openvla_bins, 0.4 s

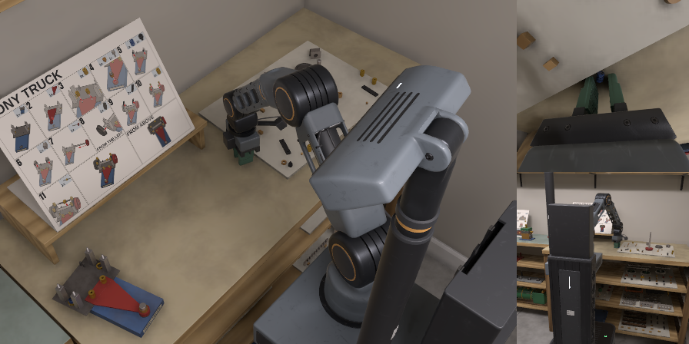R -39 -43 1587, 0 65 76, 42 69 -59, 20. Base. Camera 1186, 0 -65 -76

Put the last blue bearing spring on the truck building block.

128 128 128 128 128 128 43 128 128 128
